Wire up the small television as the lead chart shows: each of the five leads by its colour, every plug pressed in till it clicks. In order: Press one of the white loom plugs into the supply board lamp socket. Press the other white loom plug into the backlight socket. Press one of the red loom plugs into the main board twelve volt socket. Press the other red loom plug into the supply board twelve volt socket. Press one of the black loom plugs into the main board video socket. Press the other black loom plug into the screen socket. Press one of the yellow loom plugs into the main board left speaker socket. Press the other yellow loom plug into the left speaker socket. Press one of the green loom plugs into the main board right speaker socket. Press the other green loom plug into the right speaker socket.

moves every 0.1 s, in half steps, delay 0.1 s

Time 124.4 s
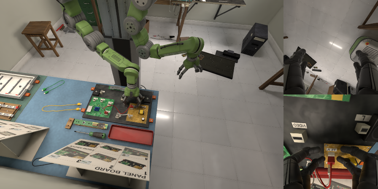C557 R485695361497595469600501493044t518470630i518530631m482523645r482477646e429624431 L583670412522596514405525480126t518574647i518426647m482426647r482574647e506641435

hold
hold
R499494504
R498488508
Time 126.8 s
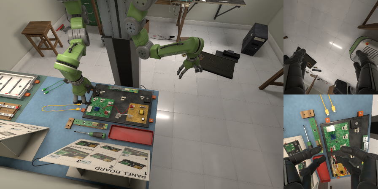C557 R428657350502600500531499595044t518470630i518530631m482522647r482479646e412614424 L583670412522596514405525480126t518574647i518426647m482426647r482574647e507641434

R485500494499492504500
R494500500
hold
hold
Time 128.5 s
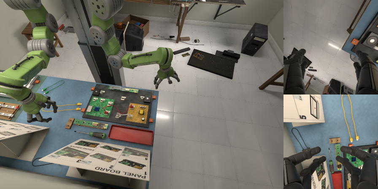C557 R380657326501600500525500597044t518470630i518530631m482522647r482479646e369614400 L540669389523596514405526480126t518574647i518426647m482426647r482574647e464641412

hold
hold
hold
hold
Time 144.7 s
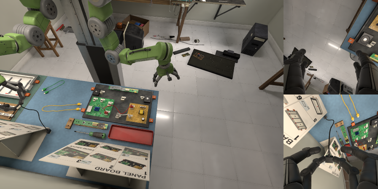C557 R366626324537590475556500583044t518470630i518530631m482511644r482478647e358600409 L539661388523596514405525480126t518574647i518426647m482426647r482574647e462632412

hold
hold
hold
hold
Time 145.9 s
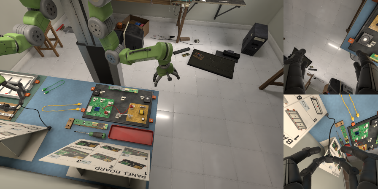C557 R366626324537590475556500583044t518470630i518530631m482511644r482478647e358600409 L539661388523596514405525480126t518574647i518426647m482426647r482574647e462632412

hold
hold
hold
hold
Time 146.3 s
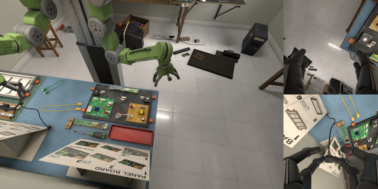C557 R366626324537590475556500583044t518470630i518530631m482511644r482478647e358600409 L539661388523596514405525480126t518574647i518426647m482426647r482574647e462632412

hold
hold
hold
hold
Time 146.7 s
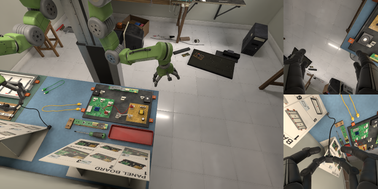C557 R366626324537590475556500583044t518470630i518530631m482511644r482478647e358600409 L539661388523596514405525480126t518574647i518426647m482426647r482574647e462632412

hold
hold
hold
hold
hold
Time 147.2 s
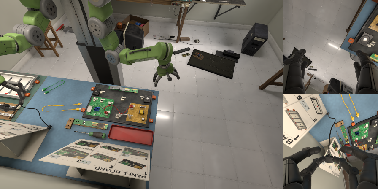C557 R366626324537590475556500583044t518470630i518530631m482511644r482478647e358600409 L539661388523596514405525480126t518574647i518426647m482426647r482574647e462632412

hold
hold
hold
hold
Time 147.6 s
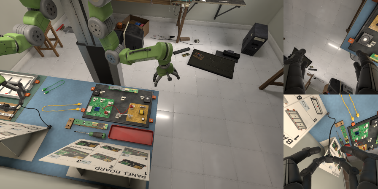C557 R366626324537590475556500583044t518470630i518530631m482511644r482478647e358600409 L539661388523596514405525480126t518574647i518426647m482426647r482574647e462632412

hold
hold
hold
hold
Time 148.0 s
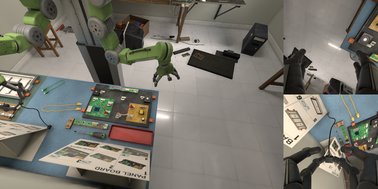C557 R366626324537590475556500583044t518470630i518530631m482511644r482478647e358600409 L539661388523596514405525480126t518574647i518426647m482426647r482574647e462632412

hold
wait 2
B493497500
B482493500
B469488500
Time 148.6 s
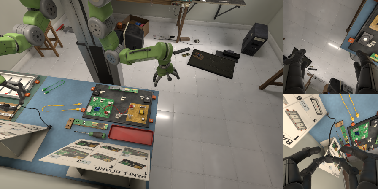C557 R366626325536590476556499583044t518470630i518530631m482511644r482478647e358600410 L539662389522596514405525480126t518574647i518426647m482426647r482574647e462632413

B459484500
B450480500
B444478500
B440477500
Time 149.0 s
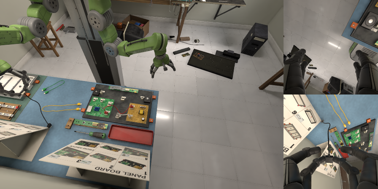C557 R361626346536590475556500583044t518470630i518530631m482511644r482478647e354600427 L534661410523596514405525480126t518574647i518426647m482426647r482574647e458632430

L499500496 B441477500
B444478500
B450481500
B459484500
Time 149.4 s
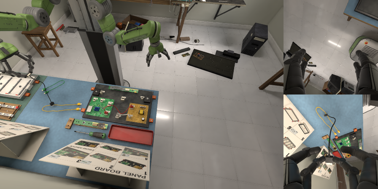C557 R355626372537590475556500583044t518470630i518530631m482511644r482478647e349600453 L529661436523596514405525480126t518574647i518426647m482426647r482574647e452632455

B470488500
B482493500
hold
hold
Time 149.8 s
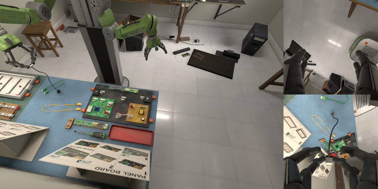C557 R352625384537590475556500583044t518470630i518530631m482511644r482478647e345600467 L526661448523596513405525480126t518574647i518426647m482426647r482574647e449632470

hold
hold
hold
hold
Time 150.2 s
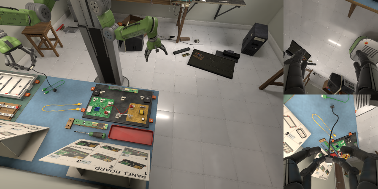C557 R353626382536590476556500583044t518470630i518530631m482511644r482478647e346600467 L526662446522596514405525480126t518574647i518426647m482426647r482574647e449632470

hold
hold
hold
hold
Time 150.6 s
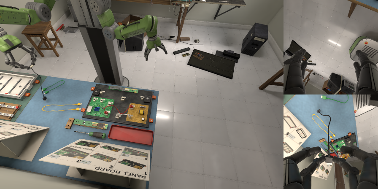C557 R353626383537590475556500583044t518470630i518530631m482511644r482478647e345600467 L526661447523596514405525480126t518574647i518426647m482426647r482574647e449632470

hold
hold
hold
hold
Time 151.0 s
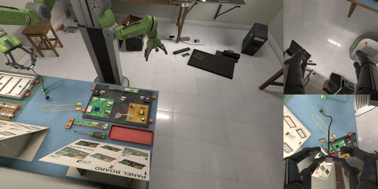C557 R353626382537590475556500583044t518470630i518530631m482511644r482478647e345600467 L526661446523596514405525480126t518574647i518426647m482426647r482574647e449632470

hold
hold
hold
hold
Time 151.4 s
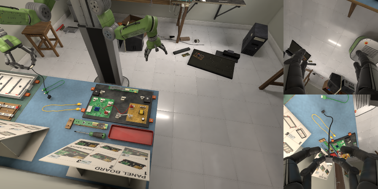C557 R353626383537590475556500583044t518470630i518530631m482511644r482478647e345600467 L526661447523596514405525480126t518574647i518426647m482426647r482574647e449632470

hold
hold
hold
hold
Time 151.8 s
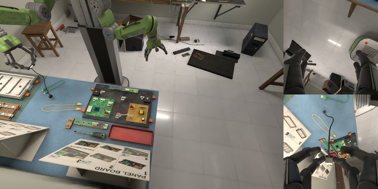C557 R353626383537590475556500583044t518470630i518530631m482511644r482478647e346600467 L526661447523596514405525480126t518574647i518426647m482426647r482574647e449632470

hold
hold
hold
hold
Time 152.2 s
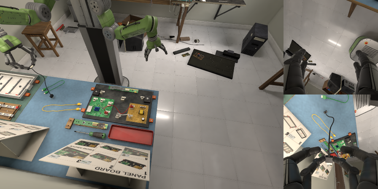C557 R353626383537590475556500583044t518470630i518530631m482511644r482478647e345600467 L526661447523596514405525480126t518574647i518426647m482426647r482574647e449632470

hold
hold
hold
hold
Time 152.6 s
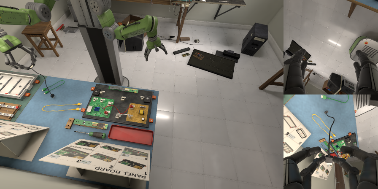C557 R353626383537590475556500583044t518470630i518530631m482511644r482478647e345600467 L526661447523596514405525480126t518574647i518426647m482426647r482574647e449632470

hold
hold
hold
hold
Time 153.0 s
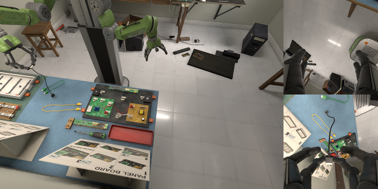C557 R353626383537590475556500583044t518470630i518530631m482511644r482478647e345600467 L526661447523596514405525480126t518574647i518426647m482426647r482574647e449632470

hold
hold
hold
hold
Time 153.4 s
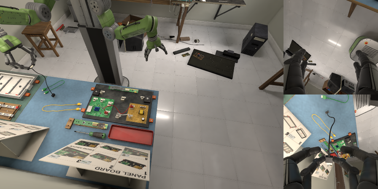C557 R353626383537590475556500583044t518470630i518530631m482511644r482478647e345600467 L526661447523596514405525480126t518574647i518426647m482426647r482574647e449632470

R499500504
R504506507499498502500
R509516511501496502500
R515532515505494505500
R520550518506490508500
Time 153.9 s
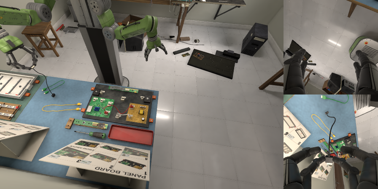C557 R354627383536590476555500583044t518470630i518530631m482511644r482478647e346601468 L526661447523596514405525480126t518574647i518426647m482426647r482574647e449632470

R528570518507486512500
R533584516506484514500e511542505 Le500498500
R537596510508482515500
R536602506508482515500
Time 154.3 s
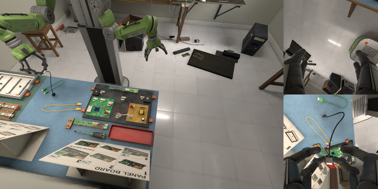C557 R360642387530594484547500588044t518470630i518530631m482511644r482478647e348607470 L526661447523596514405525480126t518574647i518426647m482426647r482574647e449631470

R534604504506482516500
R535600502504482516500
R537598502503482518500
R537596502503480518500
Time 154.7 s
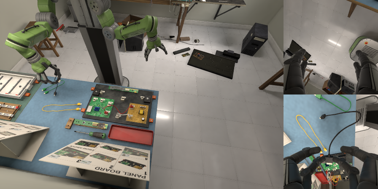C557 R366661387522597492536499593044t518470630i518530631m482511644r482478647e351615468 L526661447523596514405525480126t518574647i518426647m482426647r482574647e449631470

R537590502503482518500
R537586500503482518500
R534580499502484515500
R530572498501486513500
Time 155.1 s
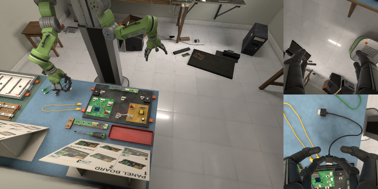C557 R374681388510599498523499597044t518470630i518530631m482511644r482478647e354619464 L526661447523596514405525480126t518574647i518426647m482426647r482574647e449631470

R521560500499490510500
R514548502498492506500
R508534502
R501524502
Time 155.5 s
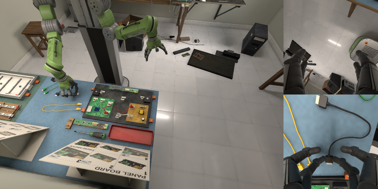C557 R379696387501600501514499599044t518470630i518530631m482511644r482478647e358621460 L526661446523596514405525480126t518574647i518426647m482426647r482574647e449631470

R499514502
R499508502
hold
hold
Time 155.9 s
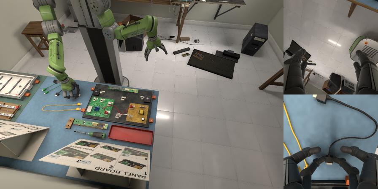C557 R380701387500600500513500599044t518470630i518530631m482511644r482478647e358622459 L526661447523596514405525480126t518574647i518426647m482426647r482574647e449631470

R498498501
R498498501499500502500
hold
hold
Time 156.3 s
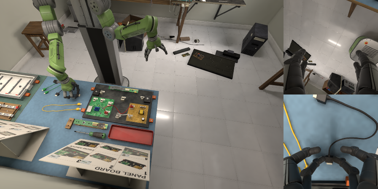C557 R380701387500600500513500599044t518470630i518530631m482511644r482478647e358622459 L526661447523596514405525480126t518574647i518426647m482426647r482574647e449631470

Rm500502499r500499500
Rm500508498r500498499
Rm500508498r500498499
Rm500508498
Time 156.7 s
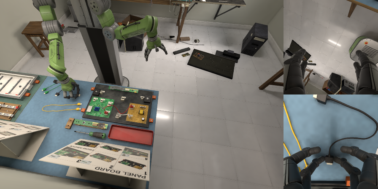C557 R380701387500600500513500599044t518470630i518530631m482515642r482476646e358622459 L526661446523596514405525480126t518574647i518426647m482426647r482574647e449631470

Rm500510501r500501500
Rm500506503
Rm500501504
Rm500499503
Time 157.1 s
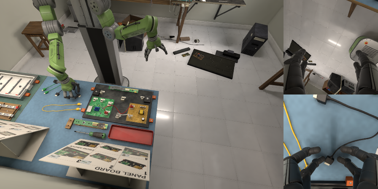C557 R380701387500600500513500599044t518470630i518530631m482525644r482477646e358622459 L526661447523596514405525480126t518574647i518426647m482426647r482574647e449631470

Rm500498502
hold
hold
R499494502
R499488502
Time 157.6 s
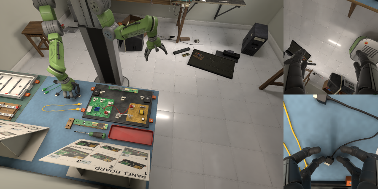C557 R380701387500600500513500599044t518470630i518530631m482523646r482477646e358622459 L526661447523596514405525480126t518574647i518426647m482426647r482574647e449631470

R499482504500504500500
R499478504500510500500
R499474504500520500500
R500476506500532500500
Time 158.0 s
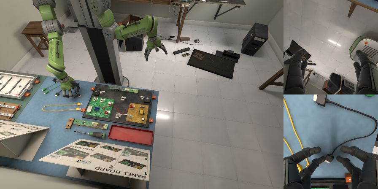C557 R380698387499600500516500599044t518470630i518530631m482523646r482477646e358621460 L526661447523596514405525480126t518574647i518426647m482426647r482574647e449631470

R502480509501544502500
R502482509501552502500
R504486509501556502500
R506490510501560502500
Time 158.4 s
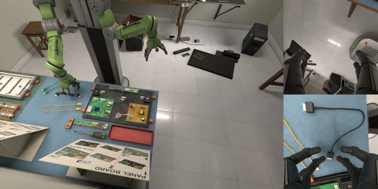C557 R380694388499600500540500592044t518470630i518530631m482523646r482477646e358620461 L526661447523596514405525480126t518574647i518426647m482426647r482574647e449631470

R506490508501562502500
R504490507504562501500
R506490508504560501500
R507490506502560501500
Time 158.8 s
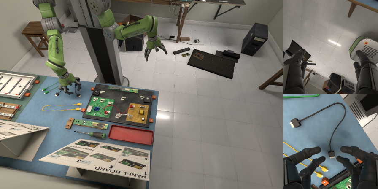C557 R382691390498600503579500562044t518470630i518530631m482523646r482477646e359618460 L526661447523596514405525480126t518574647i518426647m482426647r482574647e449631470

R507490506502562501500
R507488504502562501500
R507490504504560501500
R508490502504560499500
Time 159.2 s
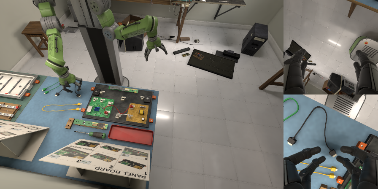C557 R383690391499600505596500526044t518470630i518530631m482523646r482477646e359616460 L526661447523596514405525480126t518574647i518426647m482426647r482574647e449631470

R506490500504560499500
R504490499507560498500
R502492501511560497500
R500494500516558494500
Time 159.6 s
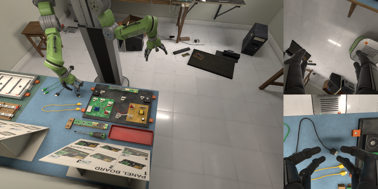C557 R385688391502600509597500477044t518470630i518530631m482523646r482477646e360613457 L526661447523596514405525480126t518574647i518426647m482426647r482574647e449631470

R498496499520556489500
R496496501521556485500
R494496500521554483500
R491498502520554481500
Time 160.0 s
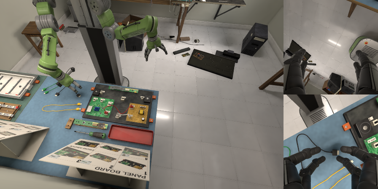C557 R386687391515597519579500439044t518470630i518530631m482523646r482477646e358609452 L526661446523596514405525480126t518574647i518426647m482426647r482574647e449631470

R489498501517554478500
R489500503515554475500
R487500502513554475500e472510519
R486500504510554474500e473518530
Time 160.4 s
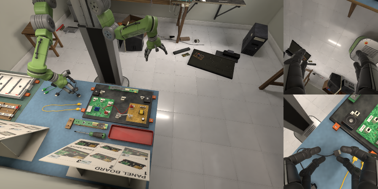C557 R385686390538590521549500413044t518470630i518530631m482523646r482477646e353608451 L526661447523596514405525480126t518574647i518426647m482426647r482574647e449631470

R486500504508554473500
R488500505504554470500
R488502507502554471500
R485502508500554471500
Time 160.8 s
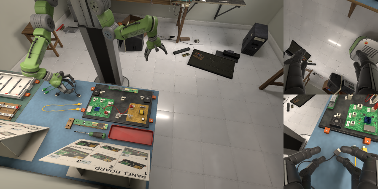C557 R383686390561579507511500401044t518470630i518530631m482523646r482477646e348612459 L526661447523596514405525480126t518574647i518426647m482426647r482574647e449631470

R485502508496554472500
R487502511493554473500
R488502513491554474500
R488502511489552474500
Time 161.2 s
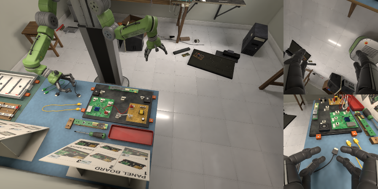C557 R380686391573565478471500404044t518470630i518530631m482523646r482477646e348615474 L526661447523596514405525480126t518574647i518426647m482426647r482574647e449631470

R491502510487544480500
R493504510490534485500
R494502507493524490500
R496502505493516494500
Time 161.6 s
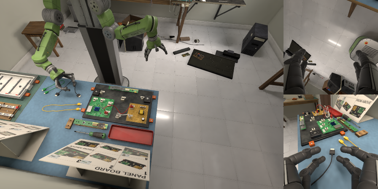C557 R378686392570551451442500418044t518470630i518530631m482523646r482477646e350618489 L526661447523596514405525480126t518574647i518426647m482426647r482574647e449631470

R498500501497508497500
hold
hold
R499500502
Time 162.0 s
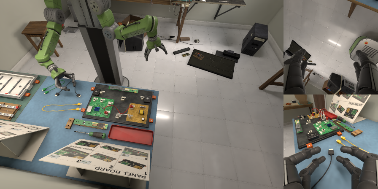C557 R377687392568548444436500423044t518470630i518530631m482523646r482477646e351618492 L526661447523596514405525480126t518574647i518426647m482426647r482574647e449631470

R499500502498500499500
R504504499
R508512494497500497500
R516522488495500495500
R522530481494500492500
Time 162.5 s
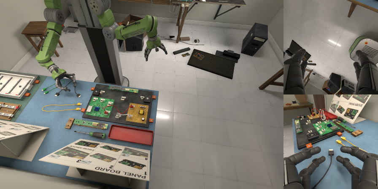C557 R379688392568547444436500423044t518470630i518530631m482523646r482477646e351619491 L526661447523596514405525480126t518574647i518426647m482426647r482574647e449631470

R524534480494498492500
R523534479494500492500
R519530485495500495500
R513522491
